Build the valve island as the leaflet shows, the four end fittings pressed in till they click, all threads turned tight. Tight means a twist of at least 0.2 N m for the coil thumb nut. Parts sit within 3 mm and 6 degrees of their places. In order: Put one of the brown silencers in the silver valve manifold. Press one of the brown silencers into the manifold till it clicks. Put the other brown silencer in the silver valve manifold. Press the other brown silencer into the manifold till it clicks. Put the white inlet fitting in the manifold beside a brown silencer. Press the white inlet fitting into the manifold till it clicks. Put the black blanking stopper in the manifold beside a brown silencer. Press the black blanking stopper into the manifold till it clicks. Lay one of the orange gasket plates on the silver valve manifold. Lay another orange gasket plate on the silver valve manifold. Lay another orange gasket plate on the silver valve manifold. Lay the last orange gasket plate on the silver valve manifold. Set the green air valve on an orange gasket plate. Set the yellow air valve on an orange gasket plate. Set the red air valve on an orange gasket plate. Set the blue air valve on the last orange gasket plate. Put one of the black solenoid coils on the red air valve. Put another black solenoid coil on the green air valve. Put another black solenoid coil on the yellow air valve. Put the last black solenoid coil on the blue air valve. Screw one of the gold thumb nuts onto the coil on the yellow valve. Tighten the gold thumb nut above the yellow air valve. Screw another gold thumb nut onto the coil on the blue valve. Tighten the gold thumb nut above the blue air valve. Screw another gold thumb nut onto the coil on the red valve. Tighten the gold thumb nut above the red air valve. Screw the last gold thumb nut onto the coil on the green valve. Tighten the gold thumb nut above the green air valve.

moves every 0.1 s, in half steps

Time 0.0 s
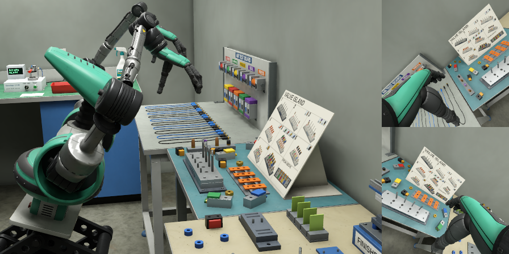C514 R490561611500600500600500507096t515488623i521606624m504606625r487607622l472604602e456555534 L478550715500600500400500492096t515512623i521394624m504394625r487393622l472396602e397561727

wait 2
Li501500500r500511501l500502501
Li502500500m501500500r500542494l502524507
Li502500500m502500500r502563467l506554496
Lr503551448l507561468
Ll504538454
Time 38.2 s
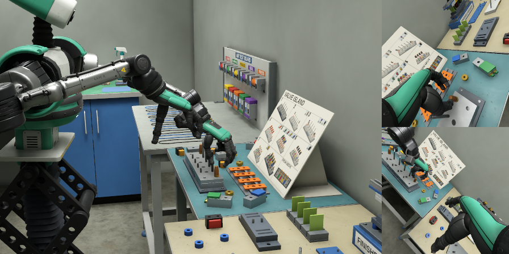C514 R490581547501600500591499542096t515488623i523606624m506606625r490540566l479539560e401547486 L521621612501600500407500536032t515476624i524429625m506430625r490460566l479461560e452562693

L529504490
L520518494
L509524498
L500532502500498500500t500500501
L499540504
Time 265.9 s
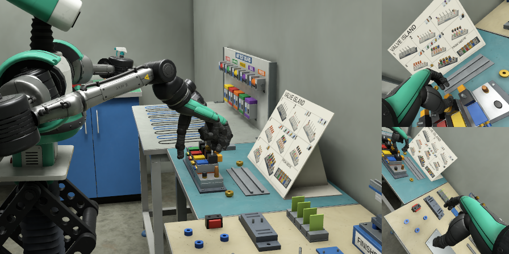C514 R504581516501600500587500550082t515498624i524595626m507595625r490540566l479539559e420547449 L520615636500600500401500483027t521470623i524428626m506429625r490460566l478461559e433555690

L473502519t497511501e476492515
L474502517t494510501
L474500509500494500500t491509501
L482496500500458500500t492504500
L494490499500418500500t497498500
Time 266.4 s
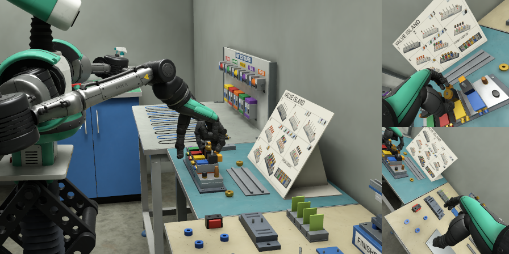C514 R504581517501600500587500550082t515498624i524595626m507595625r490540566l479539559e420547449 L514615639500600500404500473039t515483625i524428626m506429625r490460566l478461559e429554692

L500488498500394500500t500495500e570508450
L500490498500390500500e577510437
L500492498500388500500e574514430
L496498499500388502500e569516425
L496502499502388502500e565492424
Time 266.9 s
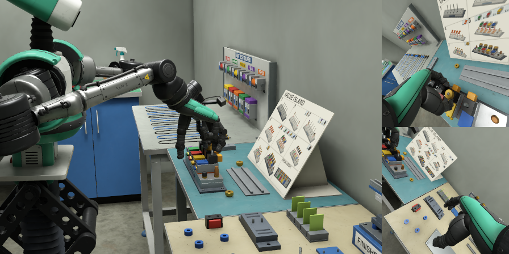C514 R504581516501600500587500550082t515498624i524595626m507595625r490540566l479539559e420547449 L514613639500600499464499407034t515478625i524428626m506429625r490460566l478461559e446558678

L497506497502388502500e561468425
L498508498502388500500e554454428
L500508498500396500500e542458435
L500504500500432500500e525474458
L500498500500472500500
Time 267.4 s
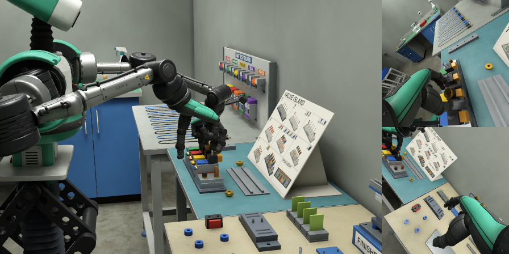C514 R504581516501600500587500550082t515498624i524595626m507595625r490540566l479539559e420547449 L513616638500600500548500412034t515478625i524428626m506429625r490460566l478461559e457549662

hold
hold
L500500500
hold
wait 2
L502500502t500497500i500504500m500503500
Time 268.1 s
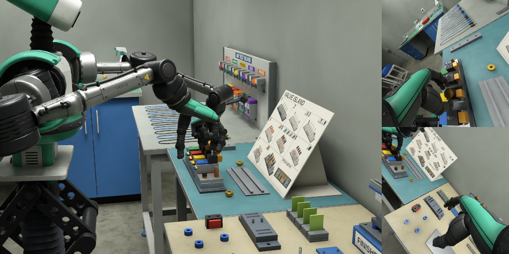C514 R504581516501600500587500550082t515498624i524595626m507595625r490540566l479539559e420547449 L513616639500600500549500413034t515478625i524428626m506429625r490460566l478461559e458549662

L503502503t500495500i500507500m500505500e503492495
Lt500495500
Lt500495500i500507500m500505500
Lt500495500i500507500m500505500
L500500500500506500500t500500499i500507500m500505500
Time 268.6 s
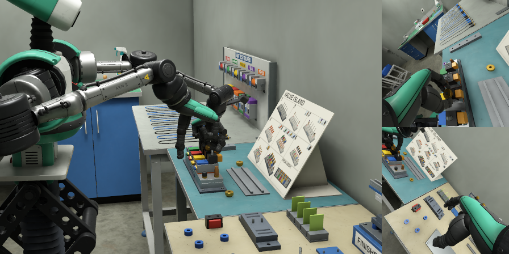C514 R504581516501600500587500550082t515498624i524595626m507595625r490540566l479539559e420547449 L514616639500600500549500413021t515472625i524437626m506436625r490460566l478461559e458548661

L500500500500536500500i500502499m500505500
L500500500500568500500t501493498i499506498m500502499
L500498500500586500500t501482496i498510497m500505498r500499498l501500498e476472544
L502498500500590500500t502473491i497515495m500509495r500500497
L502498502500592500500t502474492l501500497
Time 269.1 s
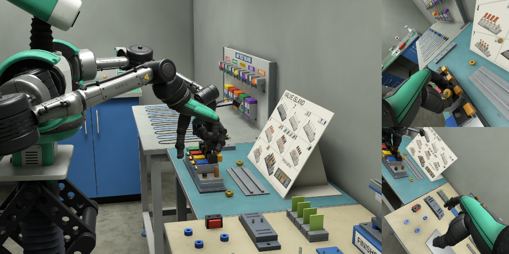C514 R504581516501600500587499550082t515498624i524595626m507595625r490540566l479539559e420547449 L514616639500600500497500400017t516471624i524438626m506439625r490459564l479460558e454544669

L503498503500592498500t501480494i498514495m500506497r500500497e460476555
L503498503500590498500r500500497l500500498
L504498501500590500500t499479493r500500497l500500498
L504498501500590500500t498476492i497514495m500507497r500500497l500500498e443488557
L506498501500592500500t497474490i496515494m500508496l500499498
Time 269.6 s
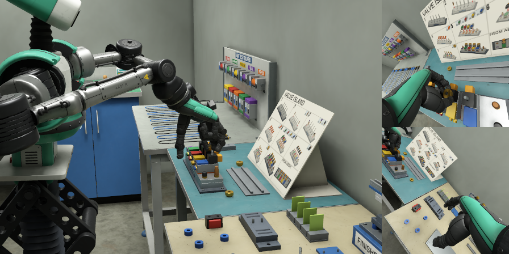C514 R504581516501600500587499550082t515498624i524595626m507595625r490540566l479539559e420547449 L514616639500600500427500431015t519470624i525440626m506440624r490460560l479460554e442540683

L506498501500592500500t497473489r500499497l500499498
L506498499500592500500t495473489l500499498e441496545
L504498499500592500500t492473490i497516494r500499498l500499498
L503500503500590500500e457492528
L503500505498584500500
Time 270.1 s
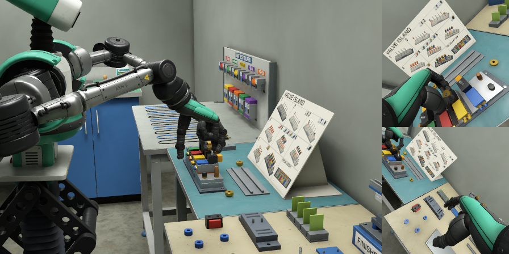C514 R504581516501600500587499550082t515498624i524595626m507595625r490540566l479539559e420547449 L514616638499600501400499504012t523468624i523443625m506439624r490459557l478459551e429539693

L503500507498578500500t489476490i498511496m500511496r500499499
L504498511498558500500
Lt496477491i498511496m499512496r499499499
L507498514500508500500
hold
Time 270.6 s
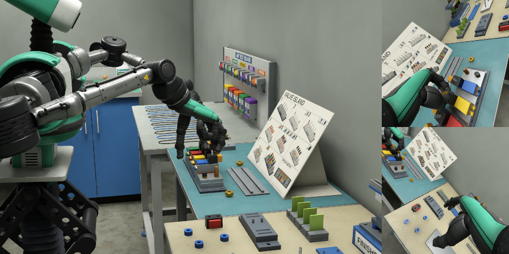C514 R504581516501600500587499550082t515498624i524595626m507595625r490540566l479539559e420548449 L514616637500600500410500544001t526459622i523446624m505440625r490458556l478459551e427538694

Lt493482492i498511496m500512495r500499500
Lt495483493
Lt494490496i499505498m500507497r500500501l500500501
Lt491505501i500493500m501498499r500501504l501502505
Lt489515502i501486500m501491500r500501506
Lt489517503i501485501m501491501r500501505l501502506
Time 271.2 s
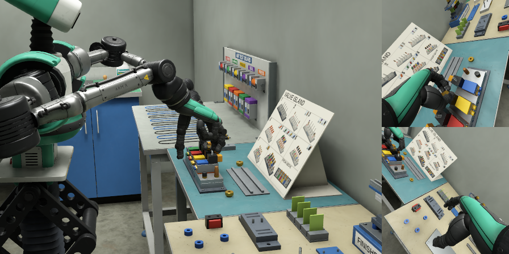C514 R504581516501600500587499550082t515498624i524595626m507595625r490540566l479539559e420548449 L514616637500600500410500544014t526466623i524438625m506435625r490459561l479461556e427538694

Lt487517502i500488501m501492501
Lt485511500i499496500m500497500r500500502l500500503
Li499500500r500500502
Lt499499500m500501500r500500502
Lt504496500
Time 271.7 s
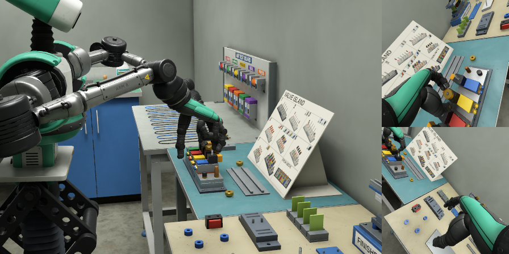C514 R504581517501600500587500550082t515498624i524595626m507595625r490540566l479539559e420548449 L515616639500600500410500544034t511480624i524431625m506430625r490459564l478461559e427538694

L500498500500494500500t504495500r500501501
Re500498500 L498500500500468500500r500501501e498512502
L498502502500442500500e500530502
L500500502500420500500r500500501e506542499
L502498502500406498500
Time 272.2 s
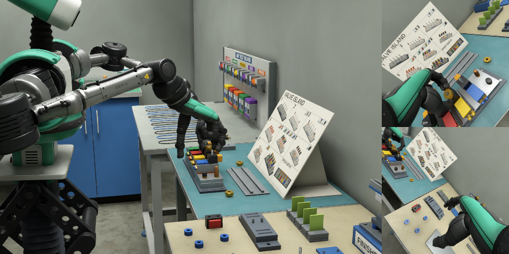C514 R504580516501600500587500550082t515498624i524595626m507595625r490540566l479539559e420546449 L514616639499600500401499511029t514475624i523431625m507431625r490460566l478461559e427543694

L500500500500396498500
L500498498500392498500e565508457
L500500500500392500500
L498500500500392500500
L496500499500408500500t501499500e561508444
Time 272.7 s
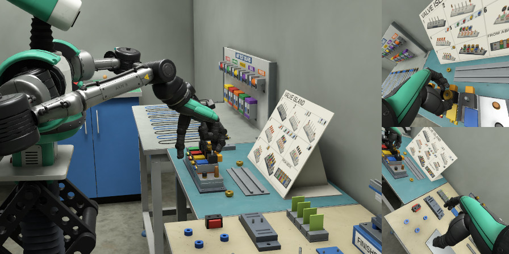C514 R504581516501600500587500550082t515498624i524595626m507595625r490540566l479539559e420547449 L514616639501600499437500422030t514476624i523431625m507431625r490460566l479461559e441547684

L497500497502446502500
hold
hold
L500500502500500500500
hold
L500500500
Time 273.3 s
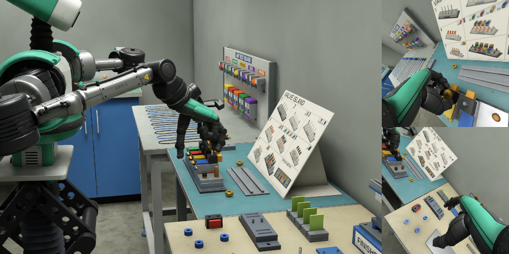C514 R504581516501600500587500550082t515498624i524595626m507595625r490540566l479539559e420547449 L514616639500600500449500414029t515475624i523431625m507431625r490460566l479461559e446547680

hold
hold
L498498500t500499500i500501500m500502500
L498496500t500496500i500505500m500505500
Lm500505500
Lt500496500i500505500m500505500
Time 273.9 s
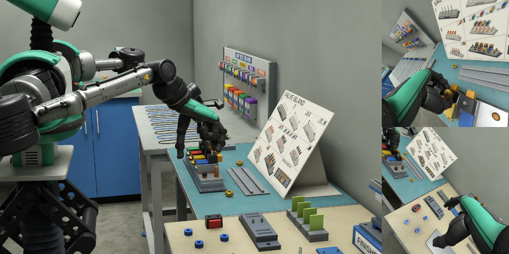C514 R504581516501600500587500550082t515498624i524595626m507595625r490540566l479539559e420547449 L514616639500600500449500414023t515473624i523435625m507435625r490460566l479461559e446547680

L500500500t500501500i500505500m500505500
Li500505500m500505500
Lt500498500i500501500m500501500
L498500500500506500500t501484496i499505498m499505497r500500498l500500499
L498500498500534500500t503472491i498510496m499510495r500500497l501500497
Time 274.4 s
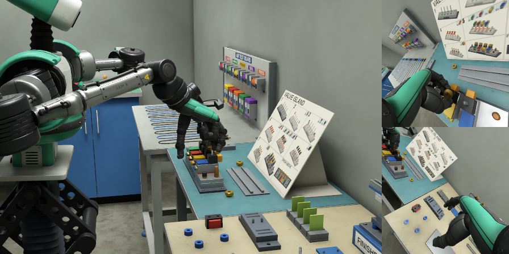C514 R504581516501600500587500550082t515498624i524595626m507595625r490540566l479539559e420547449 L514616639500600500446500416018t515472624i524438625m506439625r490460565l478461559e445547680

L500500500500564500500t504466486i498516494m499515493
L502500500500582500500r500500497
L502500500500586500500t502468486i497518493r500500497l501500498e443488547
L504500501500586500500t499468487l501500498
L504498499500586500500t495469487r500500497l500500498
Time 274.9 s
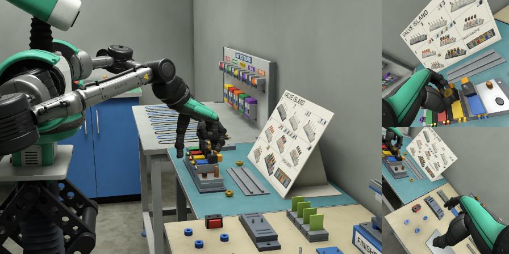C514 R504581517501600500587499550082t515498624i524595626m507595625r490540566l479539559e420547449 L514616640500600500405500469012t525469624i523438625m505445624r490460561l479461555e433545690

L505498497500586500500t491469487i497519493m500509495l500500498
L503498495500586500500e465494519
L504498493498586500500t486470487i498520492m501507496r500499497l500499498
L504498493498582500500t484471487
L504498493498556500500t481472487i498522491l500499498
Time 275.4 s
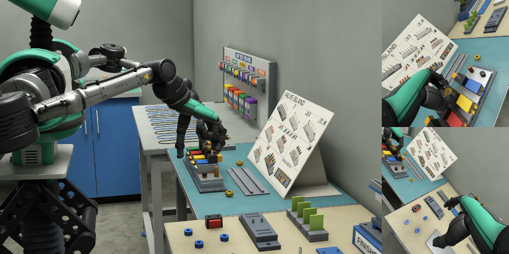C514 R504581517501600500587500550082t515498624i524595626m507595625r490540566l479539559e420546449 L514616640500600500408500538010t529467623i524437626m505446623r490459557l479460552e425544695

hold
Lt479471486i496520492m501505497r500499499l500499499
hold
L500498490500504500500
Li498521492m501504497r499498499
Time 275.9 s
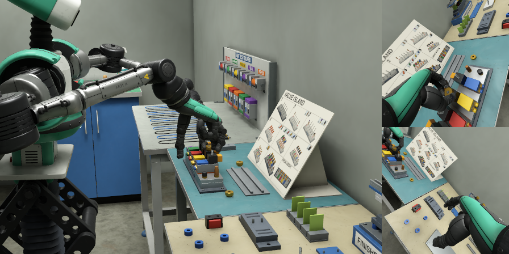C514 R504581517501600500587500550082t515498624i524595626m507595625r490540566l479539559e420546449 L514616640501600500409500542010t529466623i523437626m505447623r490458556l478459551e425544696

hold
Lt492484494i498512496m500502498r500499500
Lt499498500i497501500m500501500r501501500
Lt500501500i498499500m500499500
Lt498502500i499498500m500497500r500501500
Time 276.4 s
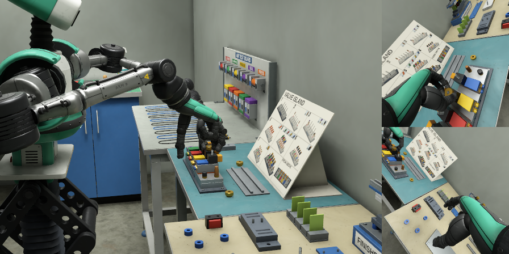C514 R504581517501600500587500550082t515498624i524595626m507595625r490540566l479539559e420546449 L515616640501600500410500543012t532468623i523436626m505448623r491458556l478459551e425544696

Lt498502500i499498500m500496501
Lt498502500i499497500m500495501
Lt492508501i500493500m501485502r500501503l500501501
Lt489509501i501495500m501483501r500501504l501502505
Lt488505501m502486501r500501507l500501504
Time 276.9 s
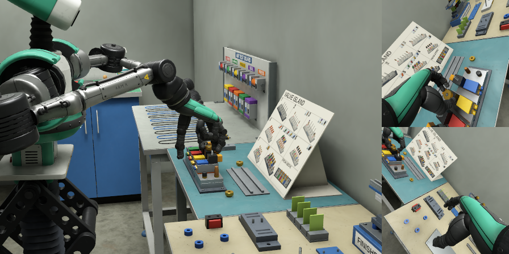C514 R504581516501600500587500550082t515498624i524595626m507595625r490540566l479539559e420546449 L514616638500600500410500544032t522477624i523429626m505431625r491459559l479460554e425544695

L500500502i501500499m501495500l500501503
Lt495499500m501501500r500500504l500500502
Lm500502500
L500498500r500500502l500500502
hold
L500488500l500500502
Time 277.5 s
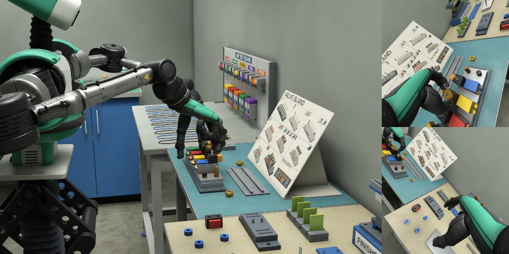C514 R504581516501600500587500550082t515498624i524595626m507595625r490540566l479539559e420546449 L514616639500600500410500544032t516477624i524430625m506429625r491460565l478461557e425544695

L498470500
L503458488500496500500r499500501l501500502e502480498
L510464463500490500500e523476487
L521484433500486500500
L528508410500482500500
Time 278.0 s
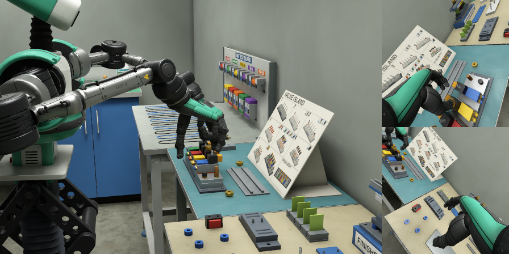C514 R504581516501600500587500550082t515498624i524595626m507595625r490540566l479539559e420546449 L516609632500600500408500538032t515477624i524430625m506429625r490460566l479461560e429541693

L532530400500478500500
L532536396500476500500
L532536396500476500500e579516427
L530536396500478498500e574518420
L529540404500478498500e564524420
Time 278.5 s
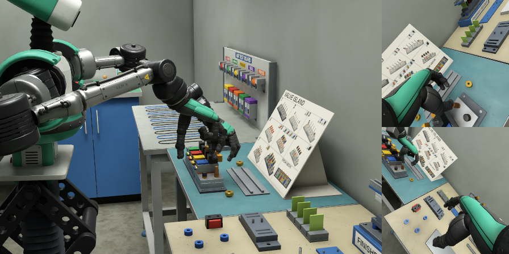C514 R504581516501600500587500550082t515498624i524595626m507595625r490540566l479539559e420547449 L524617607499600500402499520032t515477624i524429625m506429625r490460566l479461560e449544676

L524548417498482498500e554532421
L518552443498486500500
L509548469
L504534491500496498500
L500518500
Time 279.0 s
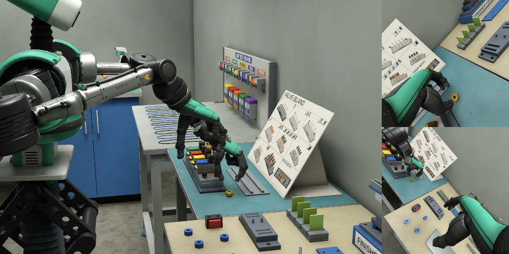C514 R504581516501600500587500550082t515498624i524595626m507595625r490540566l479539559e420547449 L528628593500600500400500510032t515477624i524429625m506429625r490460566l479461560e457551663

hold
hold
hold
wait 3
L500516502
L499532504500500502500
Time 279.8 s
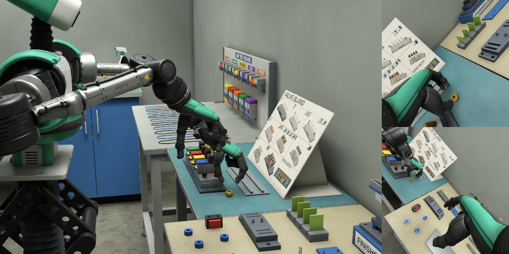C514 R504581516501600500587500550082t515498624i524595626m507595625r490540566l479539559e420547449 L528630594500600500400500509032t515477624i524429625m506429625r490460566l479461560e457552663

L499546504
L500544502
L500536500
L500524498
L500512498
